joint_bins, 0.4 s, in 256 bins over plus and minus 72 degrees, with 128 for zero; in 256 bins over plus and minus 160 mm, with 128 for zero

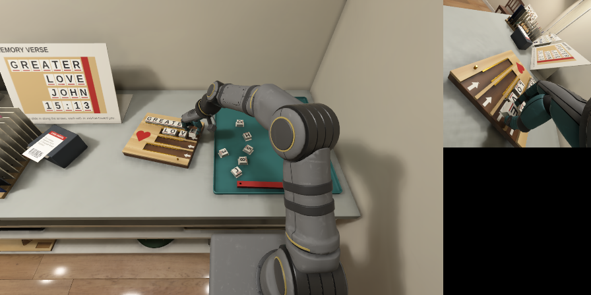R joints -3 38 23 85 24 37 -75, 525 263 64, 8 -2 -100, 24 97 0, 12, tips 13 22 104, 12 55 105, 6 37 53. Torso joints 450. Base. Head 0 53. Camera 14 159 634, 61 0 -79, 0 -100 0

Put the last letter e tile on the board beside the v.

128 130 128 129 128 126 126 0 128 128 128 128 128 128 128 128 128 128 128 128 128 128 128
